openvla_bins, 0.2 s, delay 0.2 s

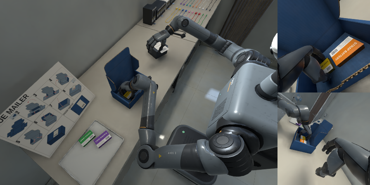R 110 -288 912, -30 65 70, -86 13 -49, 62, tips 17 8 124, 27 86 125, 6 87 125, -16 86 121. L -68 6 889, -3 63 78, 79 49 -36, 43, tips 17 -14 124, 26 -74 125, 6 -74 124, -15 -73 121. Base. Camera 1565, -4 -55 -84

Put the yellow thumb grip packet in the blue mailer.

128 128 128 128 128 128 166 128 128 128 128 128 128 128 128 128 128 128 128 128 128 128 128 128 128 180 128 136 128 130 116 128 128 117 128 127 118 128 128 128 128
